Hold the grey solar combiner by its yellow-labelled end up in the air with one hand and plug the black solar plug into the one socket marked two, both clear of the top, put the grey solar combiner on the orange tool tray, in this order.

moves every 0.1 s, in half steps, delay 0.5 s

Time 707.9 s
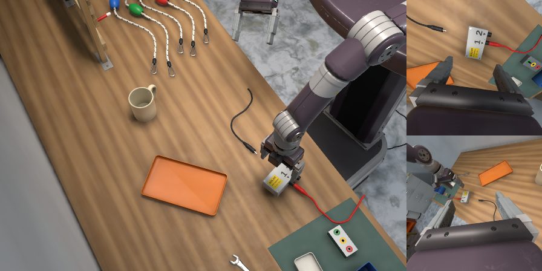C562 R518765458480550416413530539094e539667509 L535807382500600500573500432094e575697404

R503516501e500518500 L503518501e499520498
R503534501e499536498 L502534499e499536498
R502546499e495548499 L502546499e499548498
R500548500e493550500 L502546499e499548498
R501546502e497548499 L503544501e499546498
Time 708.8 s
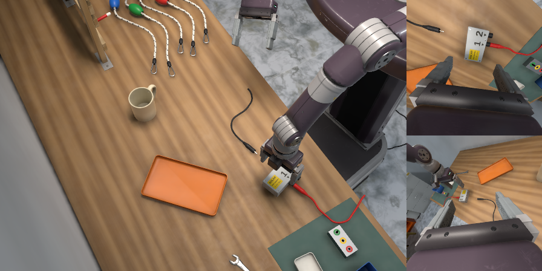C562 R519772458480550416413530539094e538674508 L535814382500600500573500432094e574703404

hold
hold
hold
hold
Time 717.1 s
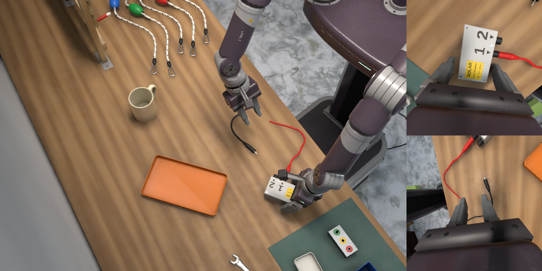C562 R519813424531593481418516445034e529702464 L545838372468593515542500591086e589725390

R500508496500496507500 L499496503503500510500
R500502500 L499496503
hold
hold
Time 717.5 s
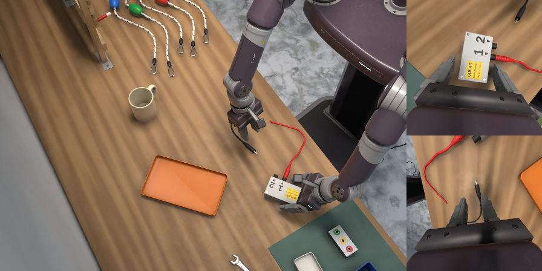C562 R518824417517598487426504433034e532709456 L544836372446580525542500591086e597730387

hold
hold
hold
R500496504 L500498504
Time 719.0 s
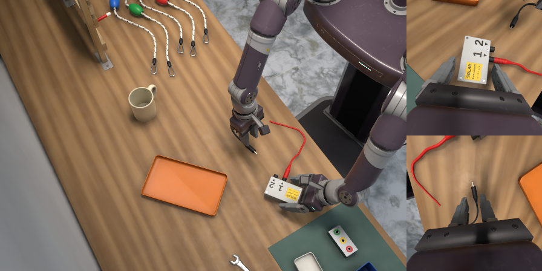C562 R517828415512599488428500430029e533713453 L543836373439574528542500591083e599733386

R503510501498500501500 L498502504
R500504500
L501500502
hold
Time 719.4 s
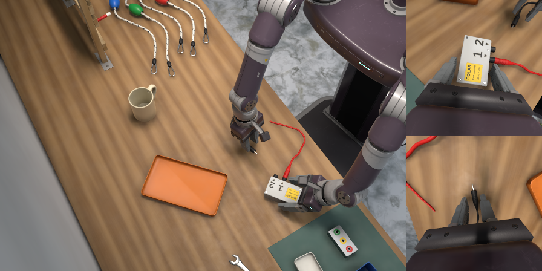C562 R518837415512599489429501429029e532720451 L542837373439574528542500591078e598735386

R501498502
R501498502500500500471 L499496503500500500460
L499498503500500500460
L501498502500500500460
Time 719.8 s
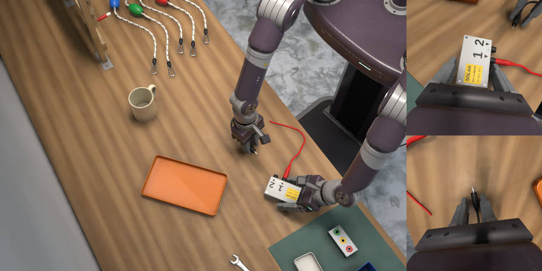C562 R519840414512599488429500429029e532723450 L542838374439574528542500591078e598736386

L501498502500500500490
L501498502500500500490
L501498502500500500490
hold
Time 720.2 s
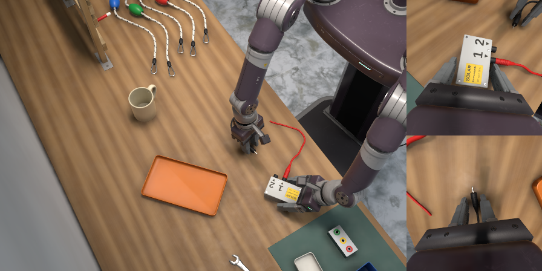C562 R519840414512599488429500429029e532723450 L542838374439574528542500591076e598736386

hold
hold
hold
R501488502 L501494502
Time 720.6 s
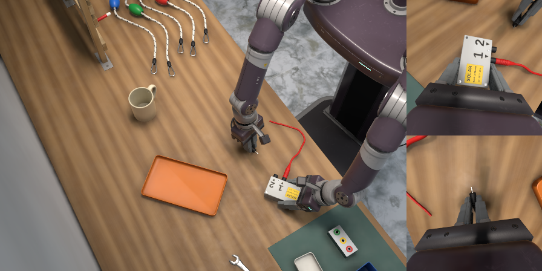C562 R518840414512599488429500429013e532723450 L542838374440574528542500591064e598736386

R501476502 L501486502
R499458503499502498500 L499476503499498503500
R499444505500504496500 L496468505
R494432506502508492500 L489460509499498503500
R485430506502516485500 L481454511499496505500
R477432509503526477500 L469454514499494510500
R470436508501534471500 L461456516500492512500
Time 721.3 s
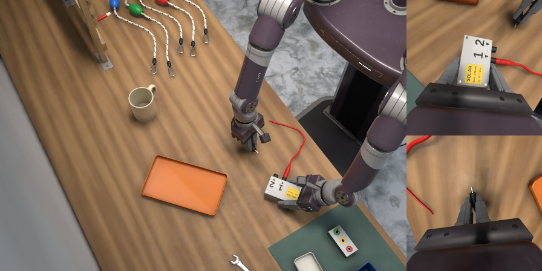C562 R518837414512598488429500430013e532721451 L542837374439574528542500591064e598735386

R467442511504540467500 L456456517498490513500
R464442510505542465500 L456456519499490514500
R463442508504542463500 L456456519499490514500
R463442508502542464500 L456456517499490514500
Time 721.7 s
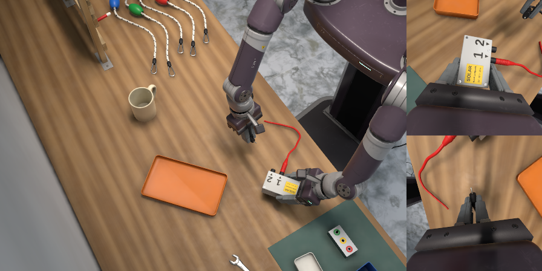C562 R516823415519597487423507437013e532711455 L538828375436573525539502592064e598728389

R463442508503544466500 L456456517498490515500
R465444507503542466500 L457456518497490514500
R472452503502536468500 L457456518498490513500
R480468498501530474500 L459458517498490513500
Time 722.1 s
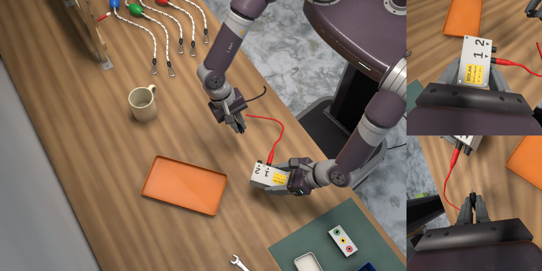C562 R508810416537591481411528463013e525708461 L528819378428566519531507595064e597724395

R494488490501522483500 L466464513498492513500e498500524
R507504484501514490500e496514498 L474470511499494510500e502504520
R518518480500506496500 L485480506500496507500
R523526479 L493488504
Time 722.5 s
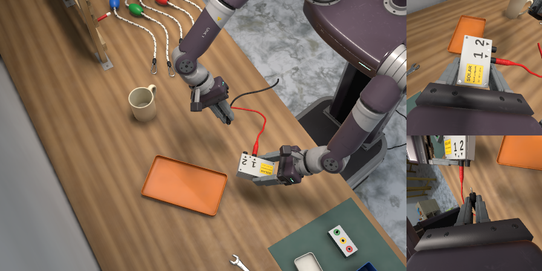C562 R500798417551580469414551492013e517710468 L519810382420559512523511597064e596720401

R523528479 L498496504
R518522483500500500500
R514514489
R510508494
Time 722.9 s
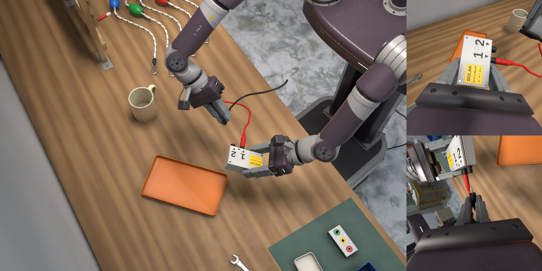C562 R500796414555575463420560504013e514713469 L511804384416553506516514598064e596720407

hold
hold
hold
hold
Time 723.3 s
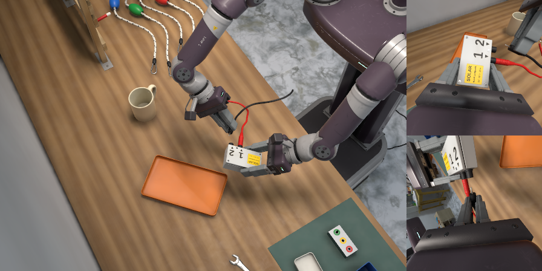C562 R504802410556574463421561504013e515716466 L510803385415553506516514598064e596719408

R505498504 L503494505497502502500
R508498509502498499500 L503490510494506501500
R511498514504496500500 L505486516489510502500
R512498516504496500500 L504486519487510501500
R513500518504496500500 L504486519487510501500
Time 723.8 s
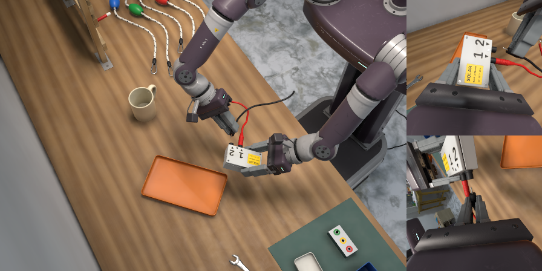C562 R505803409555575463421561504013e516717465 L510803385415553506516514598064e596719408

R512498516504496500500 L504486519488510500500
R510498513504498500500e500500500 L502488515491508501500e496486500
R508498509e502500499 L502492511494506501500e492488498
Re501502497
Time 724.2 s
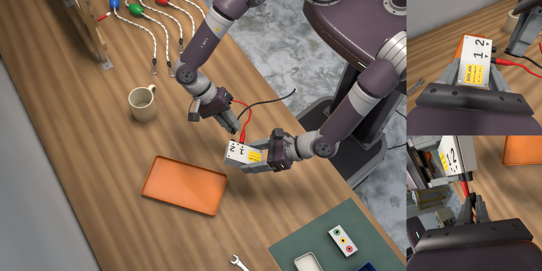C562 R506803411556575465421561504013e516716465 L511801387415552507520520596064e596718409

hold
hold
hold
R503498501
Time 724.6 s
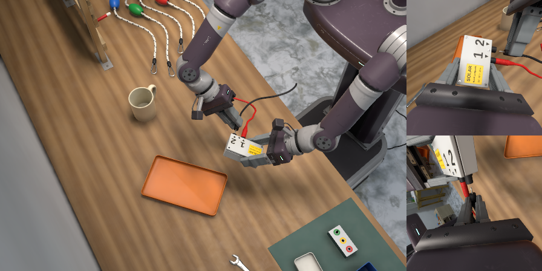C562 R508803414557576468421561504013e517714466 L511799390416553508526528592064e597716411

hold
R503498501
R503498501
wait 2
R502496499
R498494497
R497494495
R499494494
R501496495
R501496495
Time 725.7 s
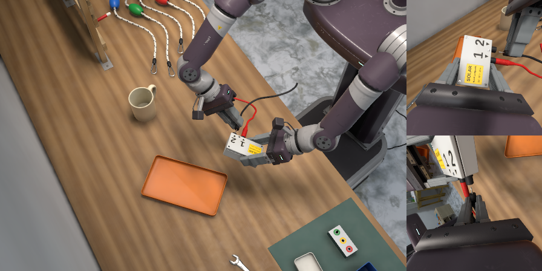C562 R508803414557576468421561504013e517714466 L511799390416553508527529592064e597715411

R499496494
R498496492500498500500
R497494490 L502498503500502500500
R498494489498500501500
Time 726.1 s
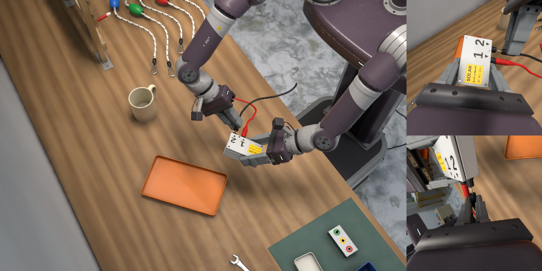C562 R507802413557576468421561504013e517715465 L511799390416553508527529592064e597715411

hold
hold
L504500511
hold
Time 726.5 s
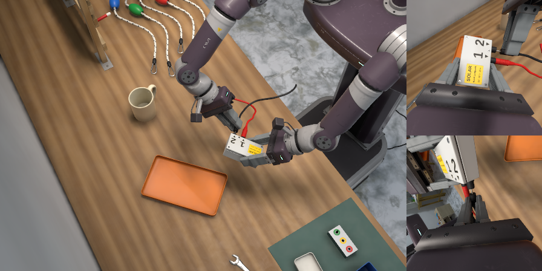C562 R507802412557576469421561504013e517716464 L511799390415553507526529592064e597715411

hold
L503502510
R501496497 L504502507
hold
R502496499 L503500505
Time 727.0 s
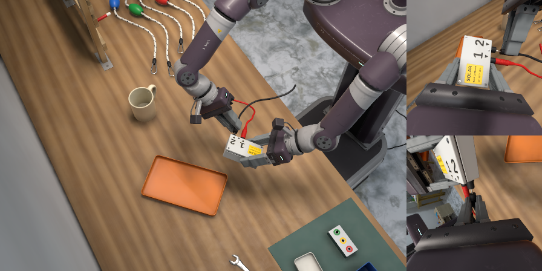C562 R507802411557576470421561503013e517716464 L511799389415553507525529592064e597715411

R502496499
R502496499498500501500 L503500505
hold
R501496497 L504500507
hold
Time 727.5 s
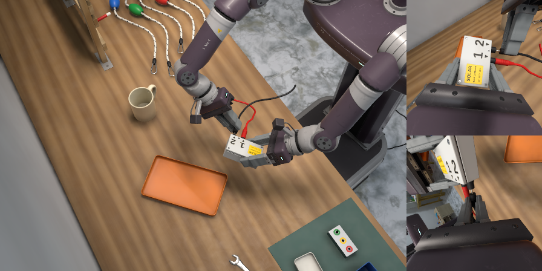C562 R507802411557576470421561503013e517716464 L511799389415553508526529592064e597715411

hold
hold
R501496497497500502500 L502502508502504499500
R500496496 L503502510
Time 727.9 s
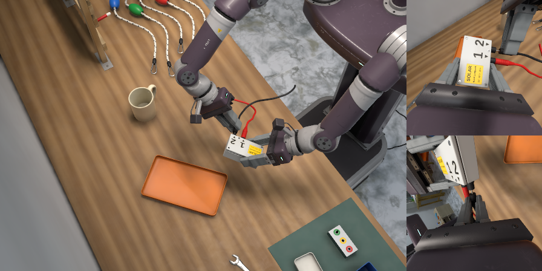C562 R507802411557576469420561503013e517716464 L511799389415553508527529592064e597715410

R499494494 L503502510502504499500
L504502511
R500494493
hold
hold
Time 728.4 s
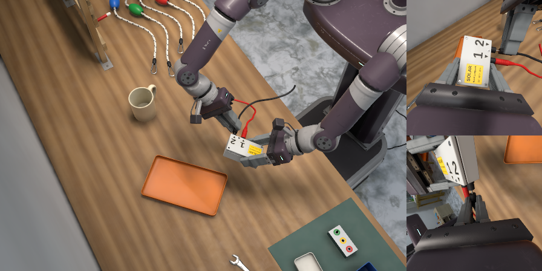C562 R506802411557576469420560503013e517716464 L511799390415553508526528592064e597715410

hold
L503502510
hold
R499494494 L504502511
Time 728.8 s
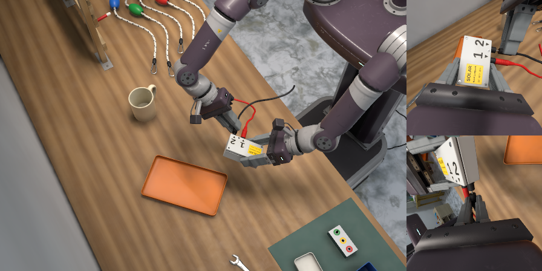C562 R506802410557576469420560503013e517716464 L511799390415553508526528592064e597715411

R498494492496500500500 L505504513
R497494490 L506504515501506497500
R498492489497500502500 L508504516501508497500
R497490488 L506504518
R497490488497500502500 L506506518501510497500
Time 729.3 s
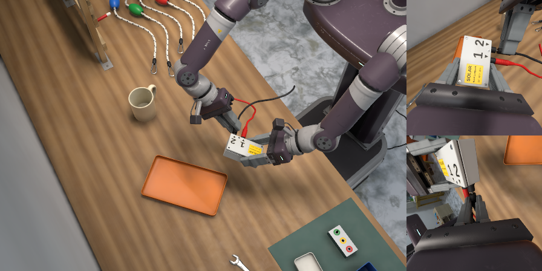C562 R506802410557576469420560503013e517716464 L511799390415552508526528592064e597715411

R497490488 L505506520
R498490485496500500500
R498490485 L506508522
L506508522501512497500
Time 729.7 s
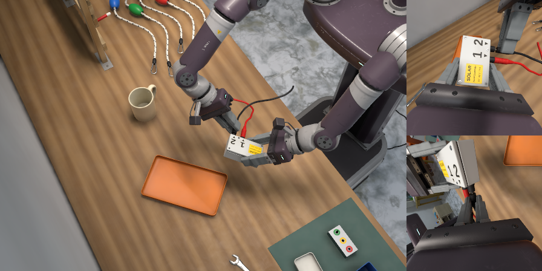C562 R506802410557577470420560501013e517717464 L512799390415553507525528593064e597715411

hold
L506508522
hold
hold
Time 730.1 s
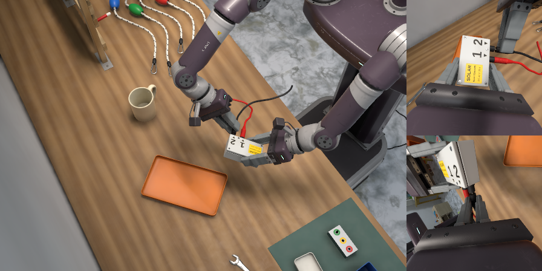C562 R505801409558577472420560501013e517718463 L512799390415553507525528593064e597715411

R497490483495500503500 L507508524500516496500
R494488482497498502500
L505510525499516498500
L506510526
R497488483 L508510525500516496500
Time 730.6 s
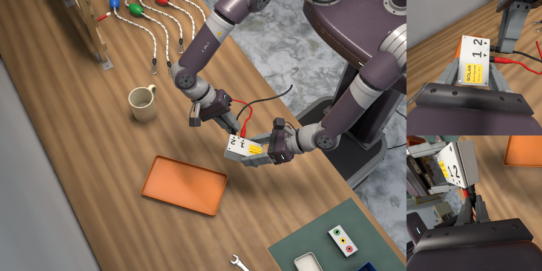C562 R505801410558577472420560500013e516718463 L512799390415553507525528593064e597715411

hold
hold
hold
hold
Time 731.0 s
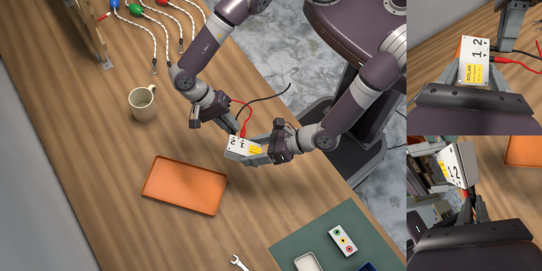C562 R505801409558577474420560499013e516720462 L512799390415552507526529592065e597715411

R496488481492502502500 L507510528501516495500
L508512530501518495500
R496486481492502502500
R496486481
hold
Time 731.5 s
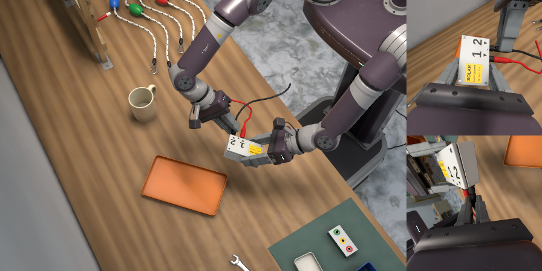C562 R505801409558577474420560499013e516720462 L512799390415553507526529592065e597715411

hold
hold
R497490488492506502500 L508510521501514497500
R499490491 L507508519501512497500
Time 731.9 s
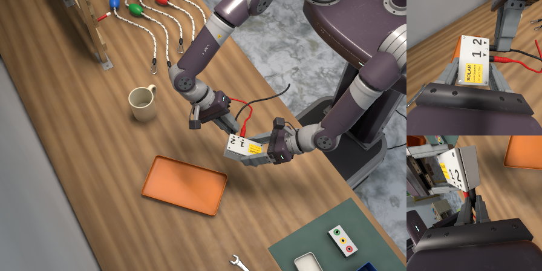C562 R505801409558577475420560498013e516720462 L512799391416553509527528592065e597715411

R500490496493506500500 L506506515
R501492497495506499500 L504506511500508496500
R500494500496506500500 L504506507
R502494503 L502504503501502497500
R502494503496504500500 L503502501
